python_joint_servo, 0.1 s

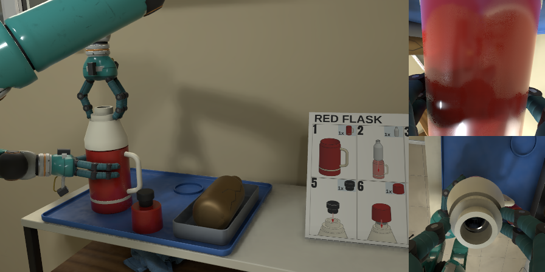R joints 120 63 -96 103 114 -82 142, 450 -162 266, 1 -1 -100, 14 -99 1, 62, tips 0 -42 145, 12 37 146, -12 37 146. L joints 60 24 -79 108 -29 -51 -6, 451 -162 126, 72 -68 -14, 69 72 1, 104, tips 0 61 146, 12 -61 147, -12 -60 147. Torso joints 475. Base. Camera -357 -781 431, 90 38 -23, 38 -92 -3
right.servo_j([2.100, 1.105, -1.671, 1.797, 1.985, -1.424, 2.472])
right.gripper.move(0.062)
right.move_thumb(0.000, -0.042, 0.145)
right.move_index(0.012, 0.037, 0.146)
right.move_middle(-0.012, 0.037, 0.146)
left.servo_j([1.044, 0.419, -1.370, 1.885, -0.513, -0.896, -0.097])
left.gripper.move(0.104)
left.move_thumb(0.000, 0.061, 0.146)
left.move_index(0.012, -0.061, 0.147)
left.move_middle(-0.012, -0.060, 0.147)
torso.move(0.475)
base.move(0.000, 0.000, 0.000)

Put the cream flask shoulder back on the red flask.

right.servo_j([2.080, 1.108, -1.648, 1.781, 1.997, -1.434, 2.352])
right.gripper.move(0.067)
right.move_thumb(0.000, -0.045, 0.145)
right.move_index(0.012, 0.040, 0.146)
right.move_middle(-0.012, 0.040, 0.146)
left.servo_j([1.044, 0.418, -1.371, 1.883, -0.515, -0.897, -0.097])
left.gripper.move(0.089)
left.move_thumb(0.000, 0.017, 0.142)
left.move_index(0.012, -0.025, 0.146)
left.move_middle(-0.012, -0.024, 0.146)
